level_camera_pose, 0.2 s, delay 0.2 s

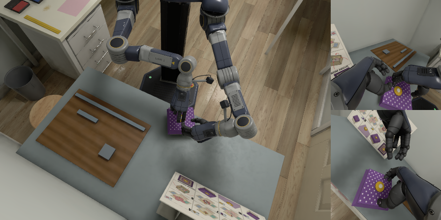R 87 903 424, 0 100 -1, -21 -1 -98, 64, tips 14 8 124, 24 86 125, 6 87 125, -10 40 66, -22 39 59. L 107 834 342, -39 70 59, 83 0 55, 28, tips 15 -26 124, 24 -69 125, 6 -68 125, -10 -40 66, -21 -39 60. Base. Camera 1020, 1 90 44, 100 -1 0
R522726356500600499479499402064t500500500i500500500m500500500r500500500l500500500 L527709336461570559583500555028t500500500i500500500m500500500r500500500l500500500 B500500500

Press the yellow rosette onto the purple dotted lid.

R524721373500600499479499402065 L527709336461571559583500555028
